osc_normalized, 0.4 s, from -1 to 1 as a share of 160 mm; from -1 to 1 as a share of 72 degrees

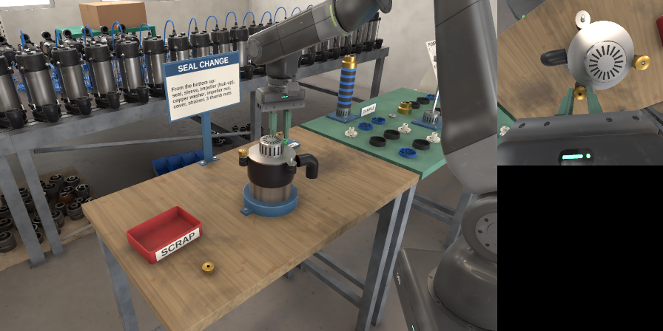R 446 -344 164, 0 0 -100, 90 43 0, 23. Camera 400 492 534, 13 -86 -49, -99 -15 -1

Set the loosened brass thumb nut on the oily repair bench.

[-0.002, 0.000, 0.044, -0.006, -0.002, -0.006, 0.99]
